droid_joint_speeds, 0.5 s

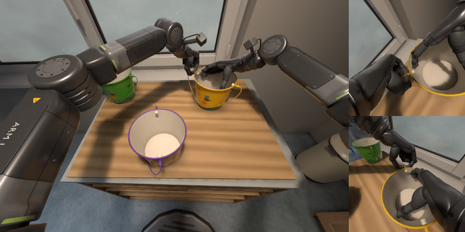R joints 102 28 -76 60 114 -60 2, 683 -65 120, -31 48 -82, 84 55 1, 96, tips 12 -13 120, 21 121 114, 4 118 115, -12 122 112, -28 116 94. L joints 114 13 -92 52 94 -55 19, 740 13 128, -7 -16 -98, -91 41 0, 0, tips 17 -37 106, 19 -54 108, 6 -45 62, -11 -43 56, -22 -42 51. Torso joints 106. Base. Head 9 34. Camera 229 12 462, 61 12 -78, 14 -99 -4

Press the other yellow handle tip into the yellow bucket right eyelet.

[0.00, 0.00, 0.00, 0.00, 0.00, 0.00, 0.00, 0.00, 0.000, 0.000, 0.000, 0.000, 0.000, 0.000, 0.000, 0.000, 0.000, 0.000, 0.000, 0.000, 0.000, 0.000, 0.000, -0.03, 0.03, 0.05, -0.10, 0.03, -0.03, -0.15, 1.00, -0.004, 0.025, 0.020, -0.007, -0.020, 0.020, 0.000, -0.002, -0.002, 0.000, -0.002, -0.002, -0.001, -0.001, -0.002, 0.000, 0.000, 0.000, 0.000, 0.00, 0.00]
